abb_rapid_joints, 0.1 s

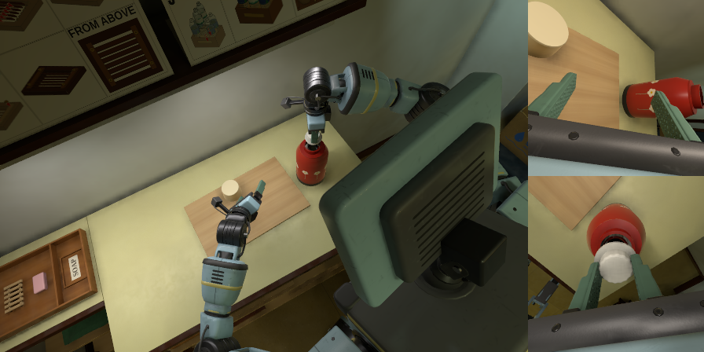R joints 119 26 -79 76 -88 104 -2, 578 -157 1065, -1 0 -100, 79 -61 -1, 38. L joints 73 41 -54 104 -116 43 46, 599 100 952, 54 -67 -51, -28 -72 64, 96. Torso joints 432. Base. Camera 177 263 1853, 43 -23 -87, -62 -78 -10
T_ROB_R: MoveAbsJ [119.1,25.7,-79.3,75.8,-88.1,103.7,-1.6], vmax, fine, tool0;
T_ROB_R: g_MoveTo 37.6;
T_ROB_L: MoveAbsJ [73.1,41.1,-53.5,103.6,-116.2,43.3,46.0], vmax, fine, tool0;
T_ROB_L: g_MoveTo 96.1;
Set_torso [431.5];
Set_base [0.0,0.0,0.0];

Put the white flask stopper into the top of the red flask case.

T_ROB_R: MoveAbsJ [118.5,25.9,-79.5,76.3,-88.4,103.2,-1.4], vmax, fine, tool0;
T_ROB_R: g_MoveTo 27.7;
T_ROB_L: MoveAbsJ [73.3,41.2,-53.9,102.8,-116.5,43.0,44.3], vmax, fine, tool0;
